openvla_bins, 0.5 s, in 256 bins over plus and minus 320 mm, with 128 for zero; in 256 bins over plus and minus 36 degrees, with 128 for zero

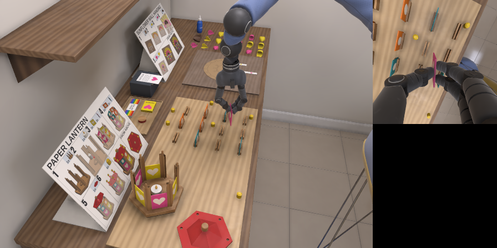R 178 -67 1298, 9 77 63, 100 -8 -4, 0, tips 0 -11 176, 15 9 178, -15 9 177. Base. Camera 1742, 1 -77 -64

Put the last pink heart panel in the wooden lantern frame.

93 141 86 125 86 92 0 128 128 128 128 128 128 128 128 128 128 128 128
